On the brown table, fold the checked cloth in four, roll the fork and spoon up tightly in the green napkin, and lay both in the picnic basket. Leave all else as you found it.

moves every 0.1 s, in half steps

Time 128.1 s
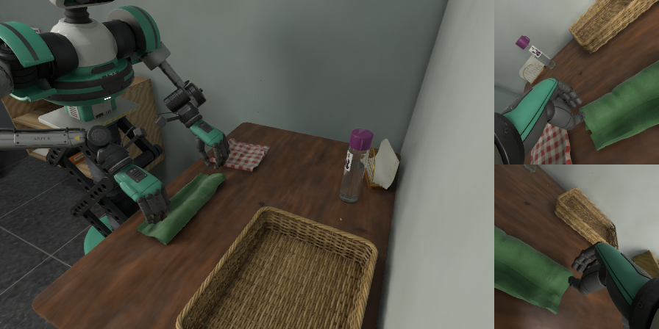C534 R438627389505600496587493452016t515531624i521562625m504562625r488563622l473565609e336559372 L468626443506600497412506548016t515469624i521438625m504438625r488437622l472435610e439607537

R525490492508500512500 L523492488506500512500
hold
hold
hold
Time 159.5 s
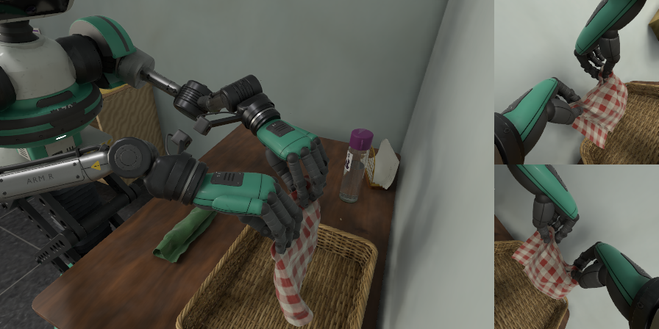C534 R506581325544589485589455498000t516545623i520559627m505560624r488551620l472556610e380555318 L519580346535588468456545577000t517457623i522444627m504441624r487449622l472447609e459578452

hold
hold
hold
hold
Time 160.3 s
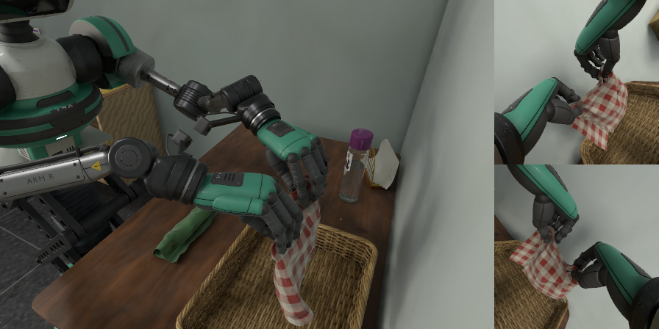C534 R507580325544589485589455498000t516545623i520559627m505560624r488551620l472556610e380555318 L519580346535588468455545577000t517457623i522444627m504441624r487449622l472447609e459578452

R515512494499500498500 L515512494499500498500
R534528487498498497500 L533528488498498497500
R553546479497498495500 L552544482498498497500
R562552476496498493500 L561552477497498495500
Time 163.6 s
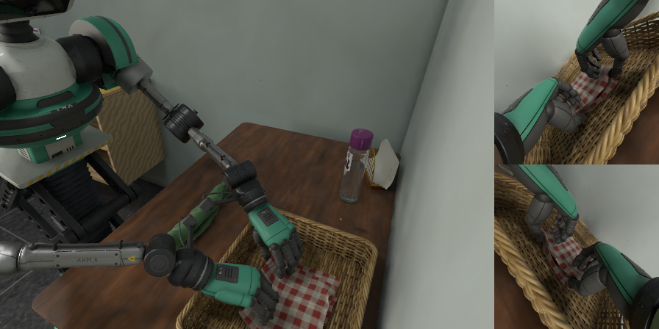C534 R498638333527596495596472496030t515525624i521569625m504570625r488569621l472568610e380579325 L510637355518596479447528580029t515475624i521431625m504431625r488434621l472431609e447597458

Rt500499500i500500501 Lt500501500l500497500
Li500501500
Rt500501500i500499500
R498498501501500502500 L498500501
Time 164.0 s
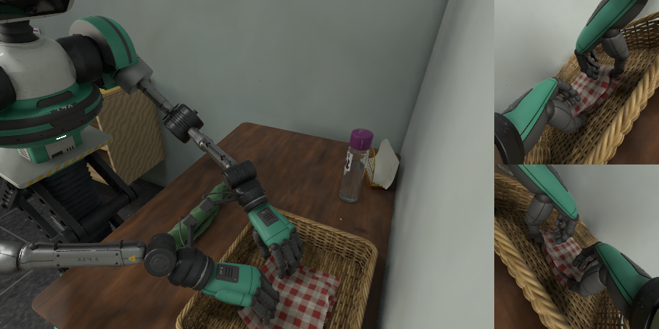C534 R498637333527596495596472496030t515524624i521569626m504570625r488569621l472571610e380579325 L510637355518596479447528580031t515476624i521431625m504431625r487431622l472428609e447597458

R493494504505500509500 L493494504504502507500
R486486508509500516500 L486486508511502515500
R482472508511500519500 L484470512514500520500e520478498
R480458505511500519500 L486458515512500521500e521476500
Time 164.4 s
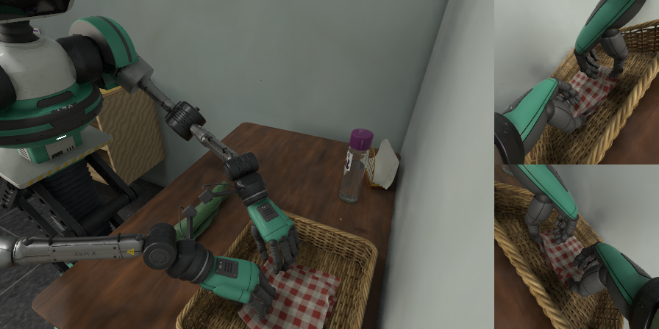C534 R495634334517599501598483495030t515524624i521569625m504570625r488569621l472572610e380576324 L507633357508599485445516582031t515476624i521431625m504431625r487431622l472428609e449595457

R482438496508500514500 L494438517508500514500e521476504
R488422491 L503422517
R487414489e487460477 L504414519501498502500
R482418492501504502500 L502420529501496502500
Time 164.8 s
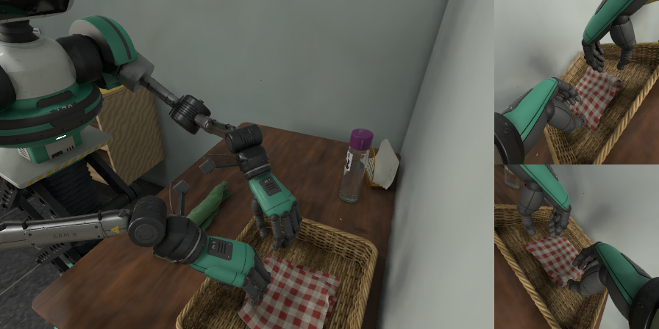C534 R492618333513599504599487494030t515524624i521569625m504570625r488569621l472572610e378568320 L507618361503599488443512582031t515476624i521431625m504430625r487431622l472428609e453591459

R464438506500516504500 L494438554504486502500
R448464522500526509500 L483462579506474503500
R444484532499528510500 L475484597509466504500
R446496535499528510500 L470500605509462504500
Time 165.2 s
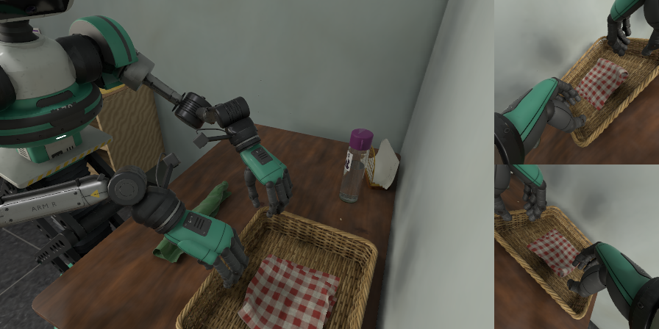C534 R482611337508600501597492477030t515524624i521569625m504570625r488570621l472572610e373564316 L503611377503600493429507570030t515476624i521431625m504430625r487431622l472428609e454592470

R440508541499530510500 L466510607510462506500
R433512547500532512500e487502493 L463512606510464506500
R426518560500528509500e491504496 L456516605507470505500
R424524568499524507500e493510499 L450524602506478503500
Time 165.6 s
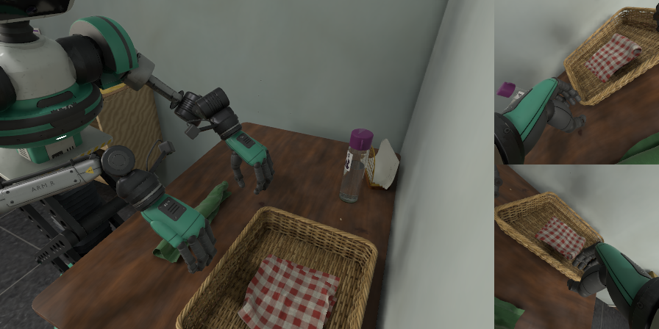C534 R467614348502600500590498457030t515524624i521569625m504570625r488570621l472572610e370565314 L495614399502600498414502552030t515476624i521431625m504430625r487431622l472428609e449597485

R427530578501514506500 L443530599505486504500
R430536583500506504500 L437534595504494502500e456498605
R431540585499502503500 L435540592e450486611
R434538583 L435540588e447474610
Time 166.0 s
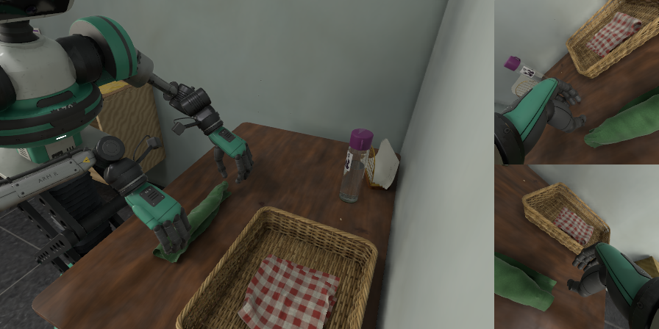C534 R452621364501600500588499453030t515524624i521569625m504570625r488570621l472572610e369570315 L482621419501600500412501548030t515476624i521431625m504430625r487431622l472428609e440597507

R445530570501500502500 L444532575
R457524554 L455524558
R476514530 L477514532
L492506509
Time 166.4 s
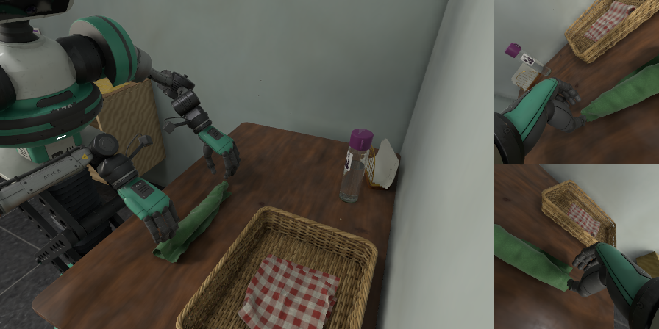C534 R445625374500600500588500453030t515524624i521569625m504570625r488570621l472572610e370575318 L475625429500600500412501548030t515476624i521431625m504430625r487431622l472428609e432591523

L500502500
hold
R501504502t500497500i500503500m500503500r500504500l500504500 L500506500t500503500i500496500m500496500r500496500l500496500
R501530506t500492500i500508500m500508500r500508500l500508500 L499530494500498500500t500508500i500492500m500492500r500491500l500492500
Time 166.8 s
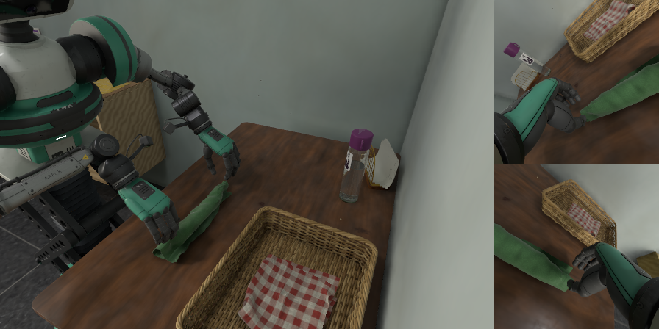C534 R445626374500600500588500453034t515523624i521571625m504572625r488572622l472574610e370575318 L475626429500600500412500548034t515478624i521428625m504428625r487428622l472426609e432591523

R500558509500498500500e500518509 L499558487
R500568509r500504500 L501568486500496500500
R500564509500498500500 L500564488r500499500
R500552504 L499552494
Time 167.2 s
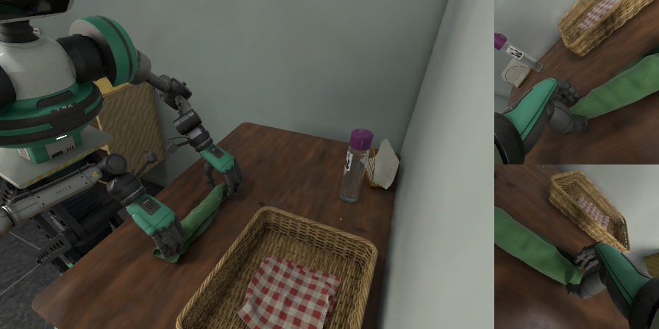C534 R445640376499600500589501454046t515517624i521577625m504578625r488577622l472579610e370579320 L475639426500600500411500546046t515484624i521423625m504423625r487422622l472421609e429596520

R499540503 L499540498500500500500
R500522500 L500522500
hold
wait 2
Rt501506500i500495500m500496500r500495500l500497499 Lt500495500i500504500m500505500r500505500l500505500
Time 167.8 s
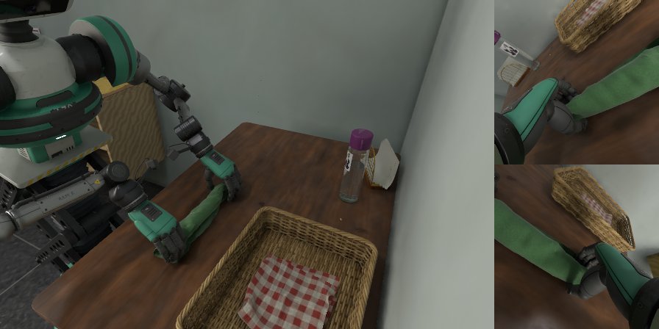C534 R445643376500600500589500454046t515516624i521577625m504578625r488577622l472579610e370582321 L475643426500600500411500546046t515484624i521423625m504423625r487422622l472421609e427598519

hold
Ri500495500m500496500r500495500l500496500 Li500504500m500505500r500506500l500505500
R500504500t500505500i500495500m500496500r500495500l500494500 Lt500495500i500504500m500504500r500506500l500505500
Rt500505500i500495500m500496500r500495500 Li500504500m500504500r500506500l500505500
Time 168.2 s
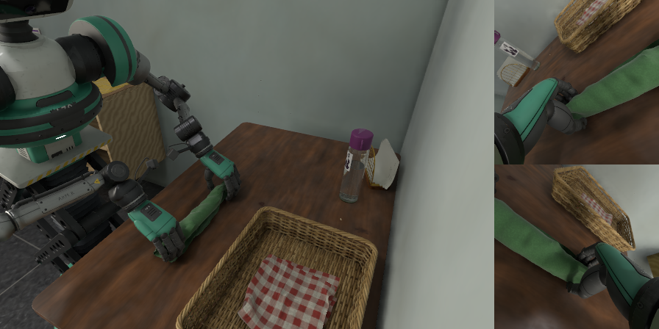C534 R445643376500600500589500454037t515519624i521571625m504573625r488571622l473574609e370582321 L474643426500600500411500546038t515482624i521427625m504429625r487429622l472427609e427598519

Rt500505500i500495500m500496500r500495500l500495500 Lt500496500i500504500m500504500r500506500l500505500
Rt500505500i500495500m500496500r500495500l500495500 Lt500495500i500504500m500504500r500506500l501505500
Rt500506500i500495500m500496501r500495500l500495500 Li500504500m500504500r500506500l501505500
Rt500506500i500495500m500496501r500495500l500495500 Lt500495500i500504500m500504500r500506500l500505500
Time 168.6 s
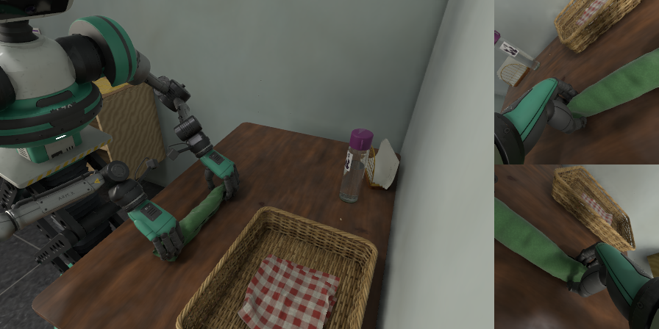C534 R445643376500600500589500454029t515522625i521565625m504567625r488564622l473567609e370582321 L474643426500600500411500546031t515479624i521433625m504434625r487437622l473434609e427598519

Rt500507500i500495500m500495500r500495500l500495500 Lt500494500i500504500m500505500r500506500l500505500
Rt500508500i500495500m500494500r500495500l500495500 Lt500494500i500504500m500505500r500506500l500505500
Rt500508500i500494500m500494500r500495500l500495500 Lt500493500i500504500m500505500r500506500l500505500
Rt500509499i500494500m500495500r500495500l500495500 Lt500493500i500504500m500505500r500506499l500505500
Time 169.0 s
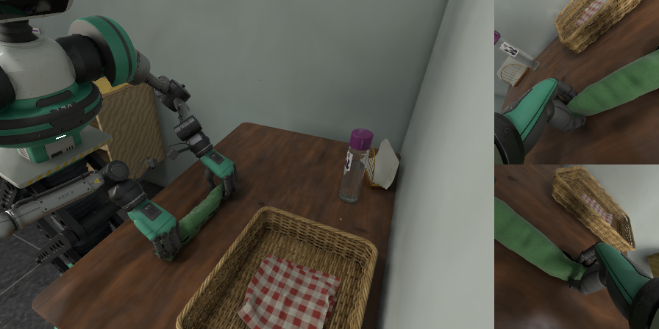C534 R445643376500600500589501454018t514527625i521559626m504560626r488558622l473561609e370582321 L474643426500600500411500546022t515476625i521438625m504440625r487445622l472440609e427598519

Rt501510499i500494500m500494500r500495500l500495500 Lt500492499i500504500m500505500r500506499l500505500
Rt501509499i500493500m500494500r500495500l500495500 Lt501491499i500504500m500505500r500506500l500506500
Rt500508499i500493499m500494499r500495500l500495500 Li500504500m500505500l500506500
Rt500508499i500493498m500494499r500495500l500495500 Lt501493500i500504500m500505500l500506500
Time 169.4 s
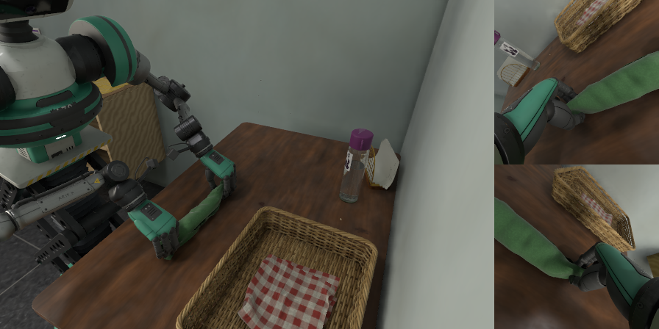C534 R445643376500600500589500454004t515534625i521552626m504553626r487552622l472554609e370582321 L474643426500600500411500546010t515470625i521443625m504446625r487452622l472448610e427598519

Rt500508499m500495500r500495500l500495500 Lt500493500i500505500m500505500
Rt500504499m500495500 Lt500493500i500505500m500505500
Rt501513496i499494498m500498498 Lt500492499i500505500m500504500
Rt502527489i498486494m501494496 Lt500491499i500506499
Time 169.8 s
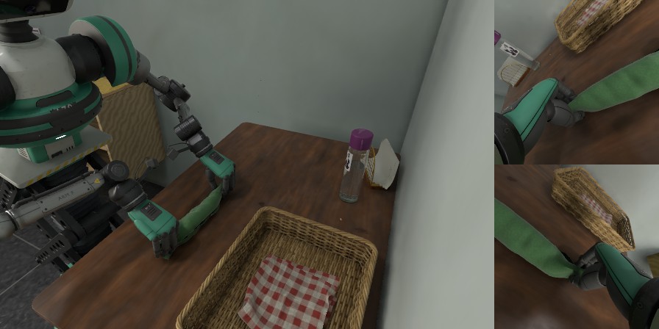C534 R445643376500600500589500454001t515534625i521551626m504550626r487547622l472549609e370582321 L474642426500600500411500546003t515466626i521447626m504451626r487453622l472451610e427598519

Rt505539481i498479490m501491494 Lt500494499m500502499
Rt505541479i499477489m501489495 Lt502480494i499509497m500506497
Lt504466486i498516493m501510495
Lt506456477i497522489m502513492
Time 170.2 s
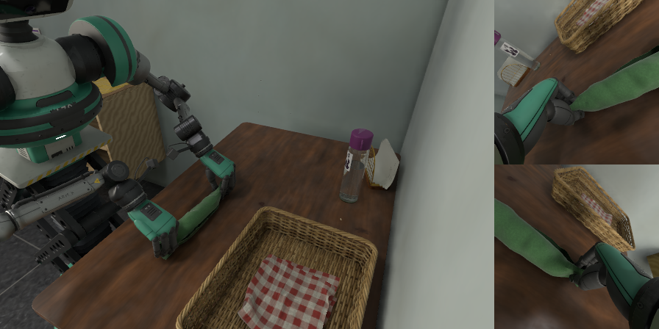C534 R445643376500600500589500454000t515536625i521550626m502550626r487547622l472549609e370582321 L474642426500600500411500546000t515465626i524449626m503451626r487453622l472451609e427598519

hold
Lm502513493
Rm503490494
Li497523489
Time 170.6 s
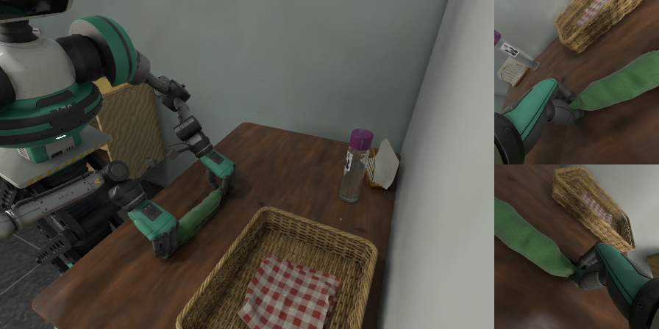C534 R445643376500600500589500454000t516536625i521551626m504550626r487547622l472549609e370582321 L474643426500600500411500546000t515463625i522448626m502451626r487453622l472451609e427598519

Rm501489494
hold
R501500497 L503500501
R501490497 L503490501
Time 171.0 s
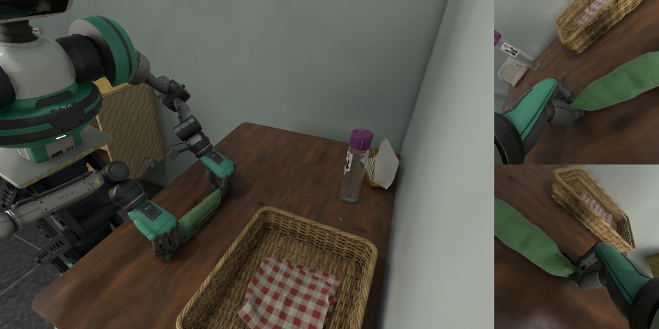C534 R445643376500600500589500454000t516536625i521551626m506551626r487547622l472549609e370582321 L474643426500600500411500546000t515463625i522448626m502451626r487453622l472451609e427598519

R502472499 L503472501
R503450498e507476492 L503450498
R507436496e509470488 L507434496
R510426494e510468490 L512424493
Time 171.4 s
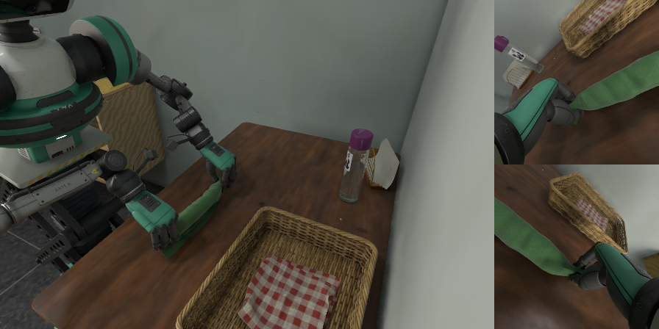C534 R446636376500600500589500454000t516537625i521551626m506551626r487547622l472549609e371578320 L475636426500600500411500546000t515463625i522448626m502451626r487453622l472451609e430596519

R514424488500500500500e508468491 L515424489
R519422478499500498500e505466488 L519422478
R523428464498500497500e498466485 L521430463499500498500
R527438446497500495500 L521440444497502495500
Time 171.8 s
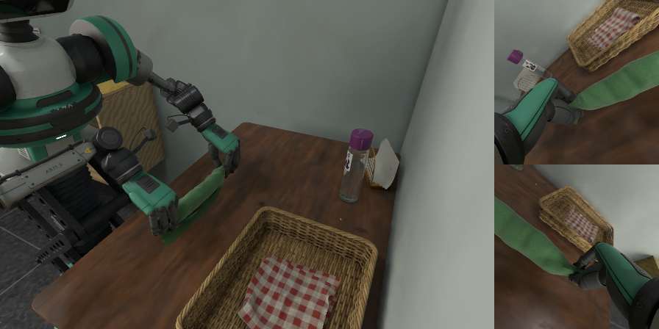C534 R450618371501600499589499454000t516537625i521551626m506551626r487547622l472549609e372571317 L479618421501600500411501546000t515463625i522448626m502451626r487453622l472451609e437597511

R530450430497502495500 L524450429496502493500
R531462421496502493500 L524460417496502493500
R532468418495502491500 L526468412496502493500
R532472418495502491500 L526472412495502491500
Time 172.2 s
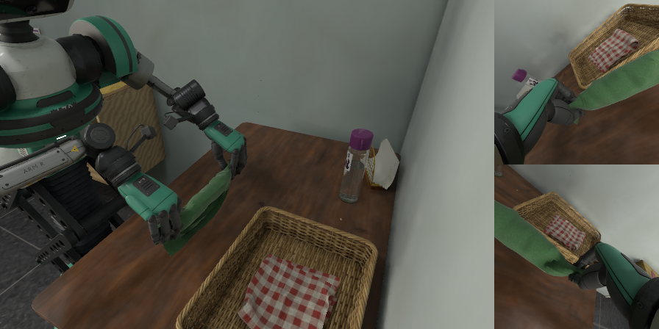C534 R457610355506600496588493453000t516537625i521551626m506551626r487547622l472549609e366566313 L485610405505600498412506547000t515463625i522448626m502451626r487453622l472451609e445599493

R535474420497502490500e480480489 L530474414495502491500
R544478423498502492500e489482493 L538480417495502491500
R552486425496502493500e502490499 L548488422494500494500
R561496433496500493500e516498505 L558498433494500494500
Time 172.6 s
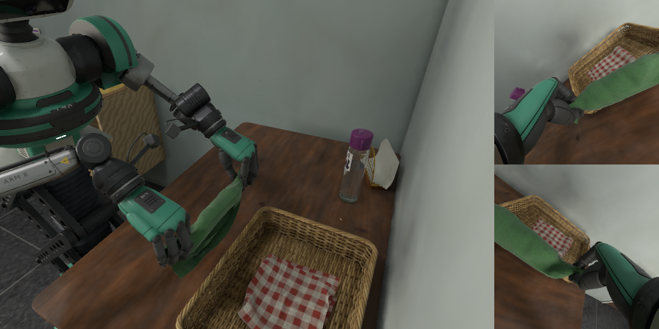C534 R466606339511599494587488452000t516537625i521551626m506551626r487547622l472549609e364563312 L493605387511599495413512548000t515463625i522448626m502451626r487453622l472451609e450597477

R569506443497500495500e529502511 L566506442
R574512451498500497500e542506518 L571514451497500495500
R575514458498500497500e547506522 L576516455
R575520462498500497500e551508526 L576520459
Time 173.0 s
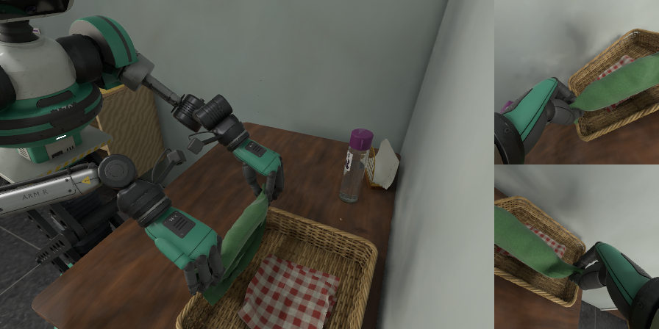C534 R481608327513599493587485452000t516537625i521551626m506551626r487547622l472549609e372563315 L508608376513599494413515548000t515463625i522448626m502451626r487453622l472451609e453593466

R572518464e551506529 L572518461496500498500
R561516470498500497500e545504527 L560516468
R544510480 L543512478498500497500
R521504493 L520506491
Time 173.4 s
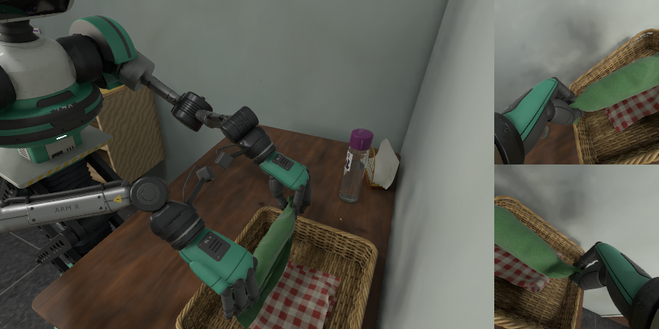C534 R493611320514599492586484452000t516537625i521551626m506551626r487547622l472549609e381564320 L520611369514599493414516548000t515463625i522448626m502451626r487453622l472451609e455588458

L506502499
hold
hold
R500500500
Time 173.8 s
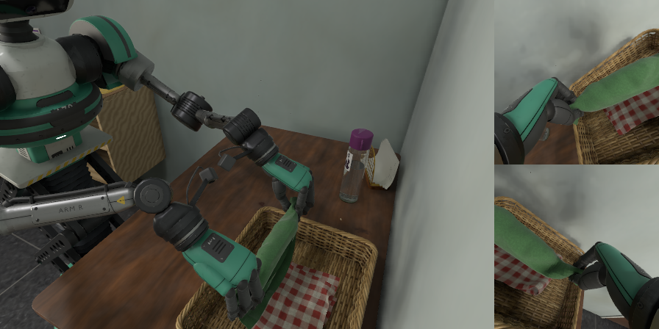C534 R494611320515599491586483453000t516537625i521551626m506551626r487547622l472549609e381564320 L521611368515599492414517548000t515463625i522448626m502451626r487453622l472451609e455588458

R500500500 L498500501
R493510504503500501500 L493510504499500503500
R484522509504502502500 L484522509500500504500
R477536513503502505500 L475536512503500505500
